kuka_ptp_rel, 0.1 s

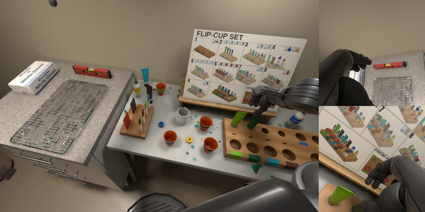R joints 62 112 -80 134 45 -53 76, 299 -486 175, 5 -2 -100, 85 -52 5, 28, tips 15 25 124, 24 68 126, 7 68 125, -10 40 66, -21 39 59. L joints 106 12 -54 61 56 -105 38, 580 92 514, 0 0 -100, -100 0 0, 96, tips 15 12 123, 21 -106 124, 4 -106 125, -13 -107 122, -28 -104 102. Torso joints 351. Base. Head -17 50. Camera 67 -25 619, 61 -19 -77, -29 -96 0

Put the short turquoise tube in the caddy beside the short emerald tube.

R: PTP_REL {A1 -0.02, A2 -4.06, A3 1.20, A4 0.88, A5 -1.21, A6 -3.77, A7 1.73}
R: GRIP(28.1)
L: PTP_REL {A1 0.00, A2 0.03, A3 0.01, A4 0.08, A5 0.01, A6 -0.03, A7 0.03}
